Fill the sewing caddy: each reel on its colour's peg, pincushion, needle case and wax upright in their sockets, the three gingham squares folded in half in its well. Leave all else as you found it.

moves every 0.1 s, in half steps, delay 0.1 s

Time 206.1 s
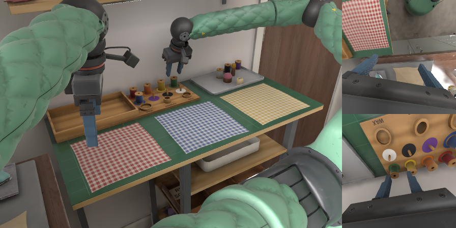C532 R502623534482593533412500452042e636561523 L459584375492600499517500401110e461544250

R587496561502500502503
R585498559
R585498559
R585496559502500500500
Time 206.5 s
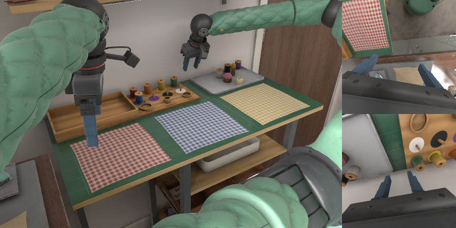C532 R521623547481592533412500452045e656563525 L459584375492600499517500401110e461544250

R583496557e568512498
R585496557e568512496
R585496559e568516494
R585500559502500502500e568518492
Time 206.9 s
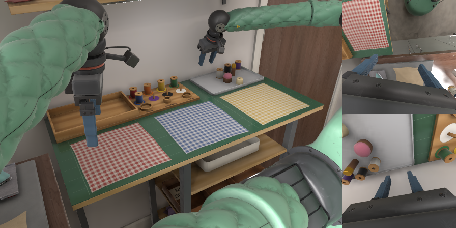C532 R539622560481592534412500452045e673566524 L459584375492600499517500401110e461544250

R585498561
R587496561
R585498559502502500500
R585498559
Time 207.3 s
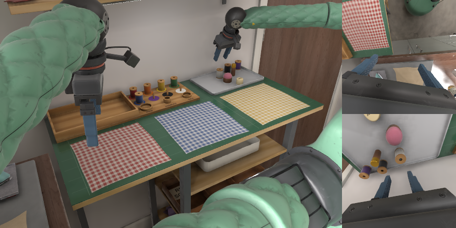C532 R558623573480592535412500452045e689570521 L459584375492600499517500401110e461544250

R583498557502500500500e555514485
R581500556502500502500
R570504550
R553522538
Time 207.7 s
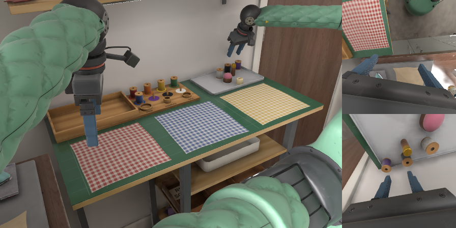C532 R575623585480591537412500452045e702573518 L459584375492600499517500401110e461544250

R530536524502500500500
R513546513
R502548506
R500542502e489512507
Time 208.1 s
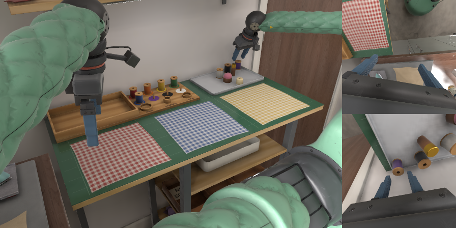C532 R581632590480591537412500452045e707578517 L459584375492600499517500401110e461544250

R500532500
R500520500
R502514500
R502506500
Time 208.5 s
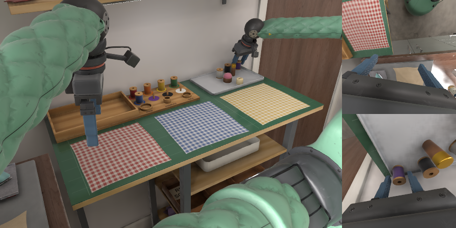C532 R581639590480591537412500452045e707580517 L459584375492600499517500401110e461544250

hold
hold
R502498498500500500496
hold
hold
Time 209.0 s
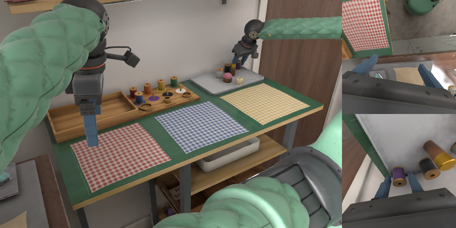C532 R581639590480591537412500452041e707581518 L459584375492600499517500401110e461544250

R502496498500500500496
hold
R502496500500500500496
hold
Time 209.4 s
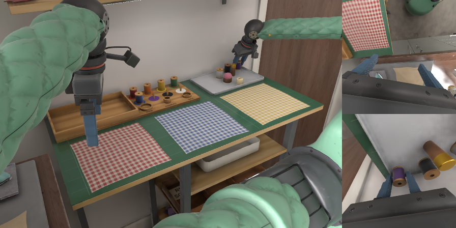C532 R581639590480591537412500452033e707581518 L459584375492600499517500401110e461544250

R500498498500500500496
hold
hold
R502498500
R502498500500500500496
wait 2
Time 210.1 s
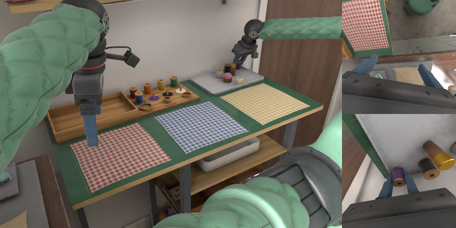C532 R580639590480591537412500452031e706581518 L459584375492600499517500401110e461544250

hold
hold
R502500498
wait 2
R502490498
R502478498
R502460496
R502446494
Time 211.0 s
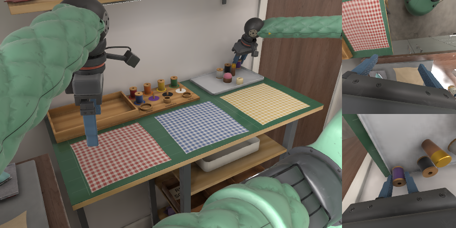C532 R580637590480591537412500452031e706580518 L459584375492600499517500401110e461544250

R499436490
R493434485e488470499
R469452470
R444470456
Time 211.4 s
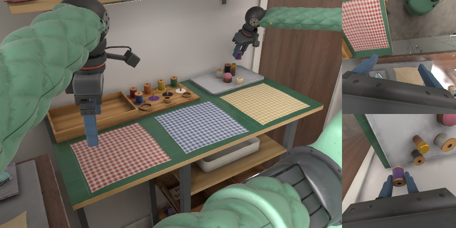C532 R579624588480591537412500452031e706576517 L459584375492600499517500401110e461544250

R429490446
R425494442
R423496440e435484517
R425496440e435482515
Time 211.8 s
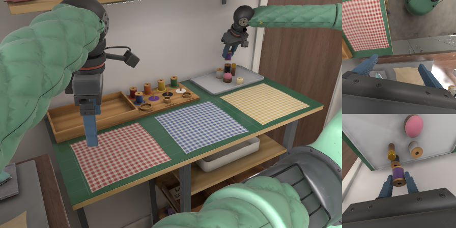C532 R563622577480591537412501452031e697572520 L459584375492600499517500401110e461544250

R423496438e429486516
R425496440e429486514
R425498442e427486512
R425498440e423486510
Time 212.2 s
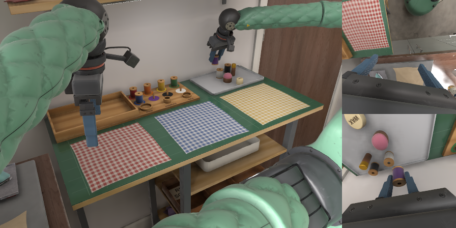C532 R546622564481591537412501453031e683567522 L459584375492600499517500401110e461544250

R423498440e420488509
R425496440500500502500e420490507
R425496440e416490505
R425496440
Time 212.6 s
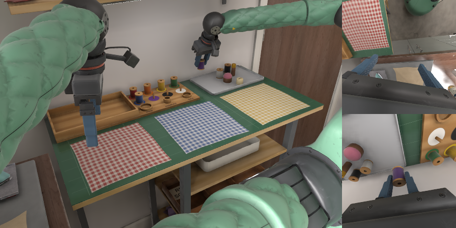C532 R528622551480591537412500453031e668564524 L459584375492600499517500401110e461544250

R427496442
R425498442
R425496442
R425496440e409488489
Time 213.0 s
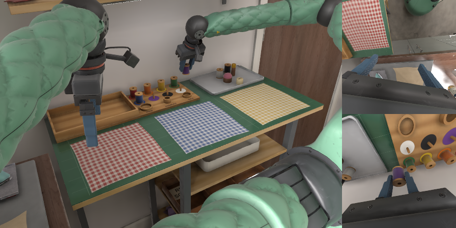C532 R511622539480591537412500453031e650561524 L459584375492600499517500401110e461544250

R427496442
R425496440
R425498440
R425496442
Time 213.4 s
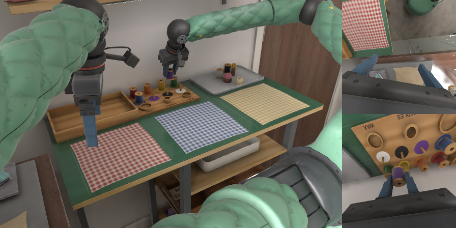C532 R494622526480591537412500453031e632559522 L459584375492600499517500401110e461543250

R433496447
R446498456
R467510471
R483520485
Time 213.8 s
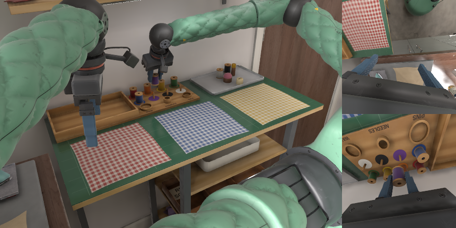C532 R480622516480591537412500453031e616558518 L459584375492600499517500401110e461543250

R496522494
R502516498e486510499
R504508498
hold
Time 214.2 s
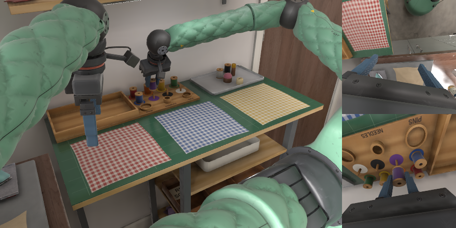C532 R478627515480591537412500452031e613560518 L459584375492600499517500401110e461543250

hold
hold
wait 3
R504496502
hold
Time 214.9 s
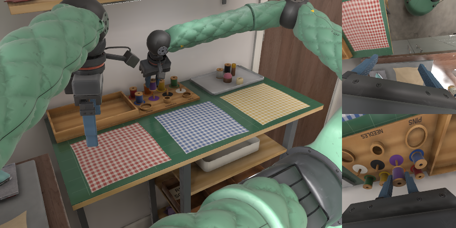C532 R478627515480591537412500452031e613560518 L459584375492600499517500401110e461543250

hold
hold
R504498498
R504504500
R504508500
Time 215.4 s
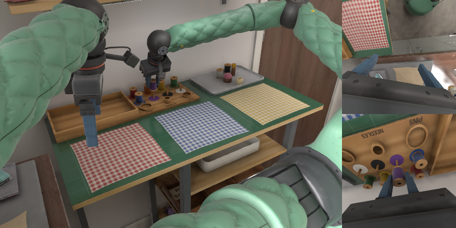C532 R479627515480591537412500452031e613560518 L459584375492600499517500401110e461543250

R504508500
R504506500
R504506500
R502508500
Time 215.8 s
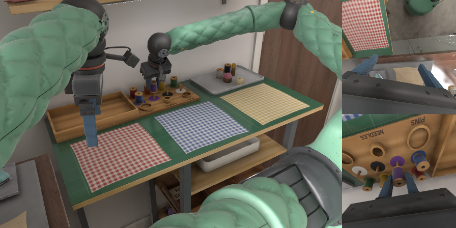C532 R479630515480591537412500452031e613561518 L459584375492600499517500401110e461543250

R502508500
R502506498
R504506498
R504508500
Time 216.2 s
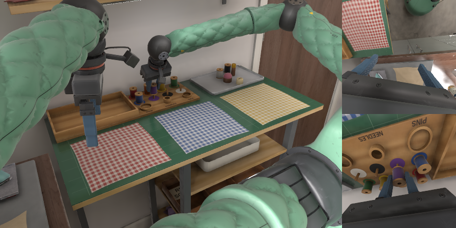C532 R479632515480591537412500453031e613562519 L459584375492600499517500401110e461543250

R502508500
R502506500
R504506500
R504508498
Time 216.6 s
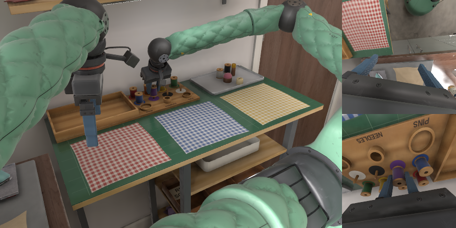C532 R479634515480591537412500452031e613564519 L459584375492600499517500401110e461543250

R504508498
R502508500
R502508500
R502506498
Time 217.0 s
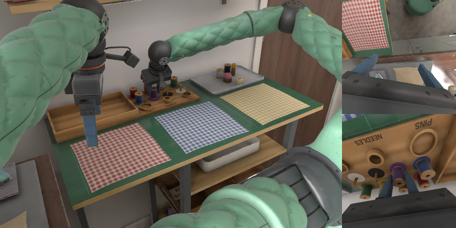C532 R479637515480591537412500452031e613565519 L459584375492600499517500401110e461543250

R504502498
hold
hold
R502498500500500500511
hold
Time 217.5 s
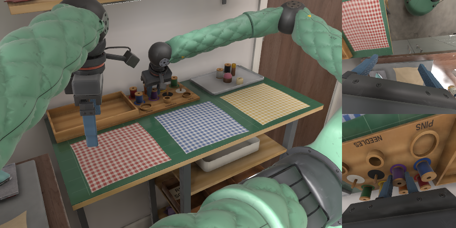C532 R479637515480591537412500452031e612565519 L459584375492600499517500401110e461543250

hold
hold
hold
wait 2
R504494500
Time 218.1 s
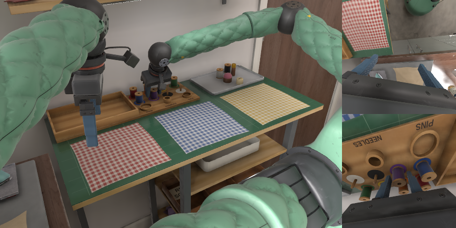C532 R479638515480591537412500452042e612566519 L459584375492600499517500401110e461543250

R504484500
R502470500
R502452500
R508442501
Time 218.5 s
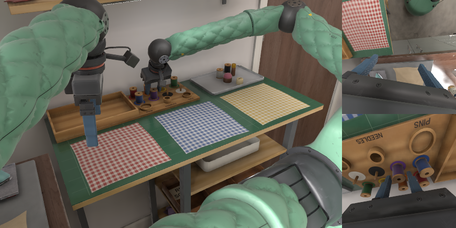C532 R479634515480591537412500452042e613564519 L459584375492600499517500401110e461543250

R523442514
R543452531
R564472547498500500500e555494514
R579490558498500498500
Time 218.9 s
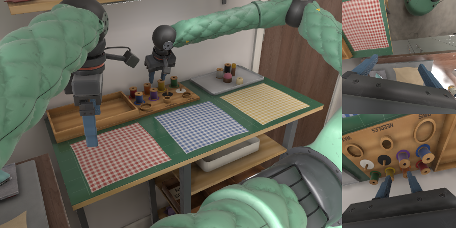C532 R485623520480591537412500452042e619560519 L459584375492600499517500401110e461543250

R583496561498500498500
R583498561
R585498563
R583498559498500498500e575514512
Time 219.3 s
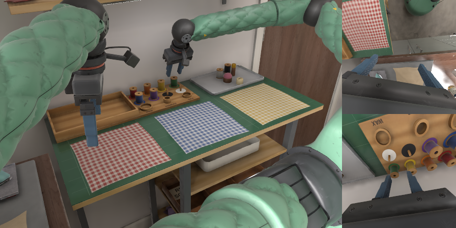C532 R503623533480591536412500452042e637560523 L459584375492600499517500401110e461543250

R583498561e573512508
R583496561498500498503e571514506
R585496561e569516504
R583498559e568518502
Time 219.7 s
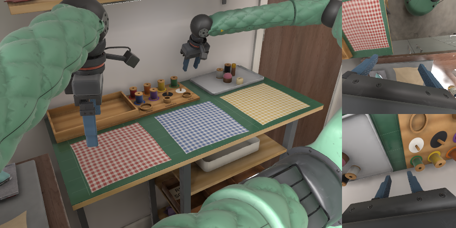C532 R521623546481592534412500452045e655563525 L459584375492600499517500401110e461544250

R581498560498500500500e566520501
R583498561e564520499
R583498561498502498500e560518497
R583498561e558518495
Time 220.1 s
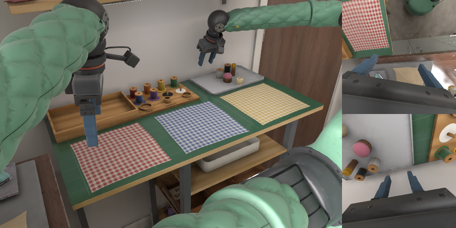C532 R539623560481592533412500452045e673566524 L459584375492600499517500401110e461544250

R583498561498500498500e558522495
R583498559e554520494
R579502558e548516492
R570506550
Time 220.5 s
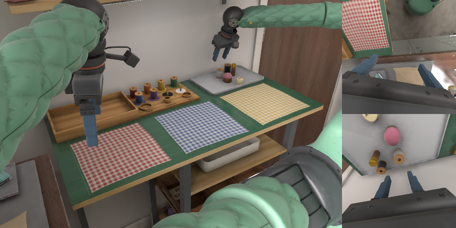C532 R557623573482593532412500452045e687569522 L459584375492600499517500401110e461544250

R551520538498500500500
R530536524
R513544511
R504546504
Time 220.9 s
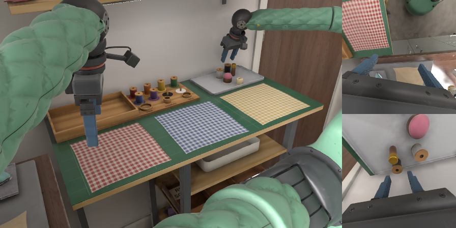C532 R566629580482593531412499452045e695574521 L459584375492600499517500401110e461544250

R502542500
R502534500
R502522498
R504514498
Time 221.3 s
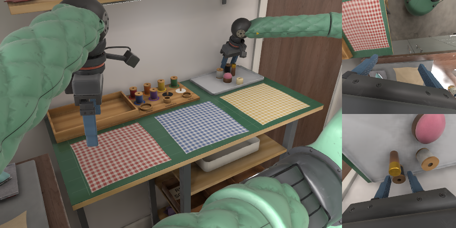C532 R566638580482593531412499452045e695578522 L459584375492600499517500401110e461544250

hold
R502500500
R502498500500500500496
hold
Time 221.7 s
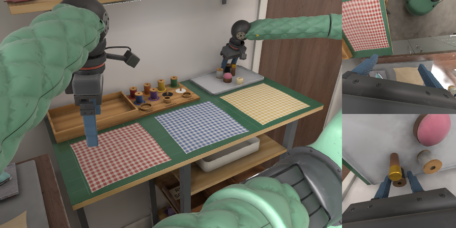C532 R566640580483593531412499452045e695579522 L459584375492600499517500401110e461544250

hold
R502496498502500500496
Re488494503
R502498498500500500496
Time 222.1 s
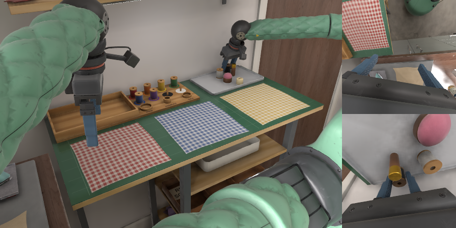C532 R566640580483593532412500452037e695579522 L459584375492600499517500401110e461544250

hold
R502498500500500500496
hold
R502496500500500500496
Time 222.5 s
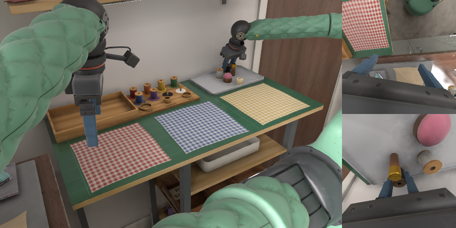C532 R566640580483593532412500452031e695578522 L459584375492600499517500401110e461544250

hold
R502498498
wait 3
R502486500
R502474500
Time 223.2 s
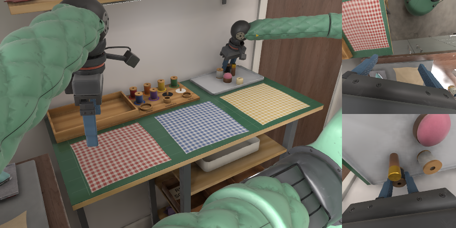C532 R566640580483593532412500452031e695578522 L459584375492600499517500401110e461544250

R502460498
R504450498
R500440496
R491434491
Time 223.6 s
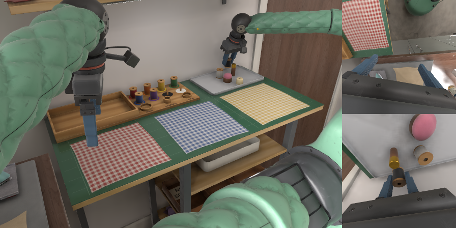C532 R566631580483593532412500452031e695575521 L459584375492600499517500401110e461544250

R470448472e468474503
R448472456e452476508
R435488445e443482511
R429494440e439484511
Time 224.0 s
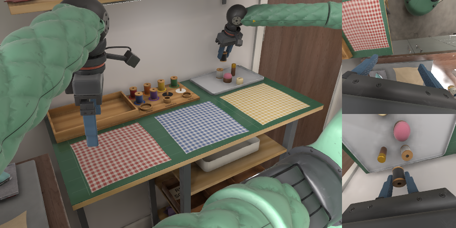C532 R557622573483593532412500453031e690570521 L459584375492600499517500401110e461544250

R429498438
R431496439
R429498440
R429498440
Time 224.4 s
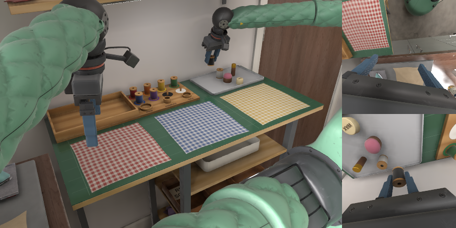C532 R541622561483593532412500453031e677566524 L459584375492600499517500401110e461544250

R426498436e422486504
R429496438e426486502
R429494440e422490500
R431496439e420492499
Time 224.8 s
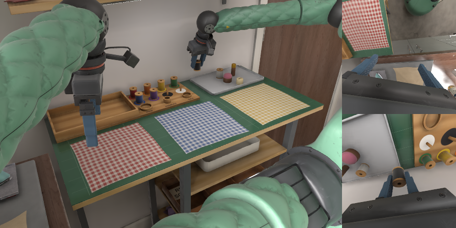C532 R524622547483593532412500453031e662563525 L459584375492600499517500401110e461544250

R431496439e417492497
R431498439e417494495
R429498440e415498493
R429498438e415496489
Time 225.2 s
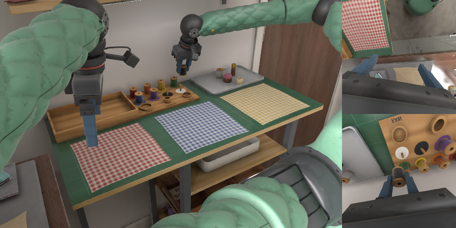C532 R508622534483593532412500453031e646560524 L459584375492600499517500401110e461543250

R439498447
R450500456
R469510470
R485520483
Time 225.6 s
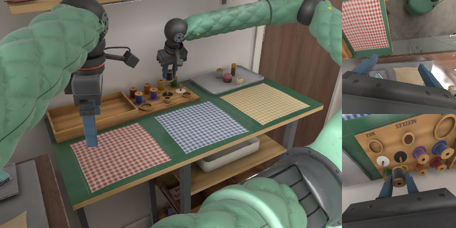C532 R495622524483593532412500453031e630559522 L459584375492600499517500401110e461543250

R496520494
R502516498
hold
R504500500
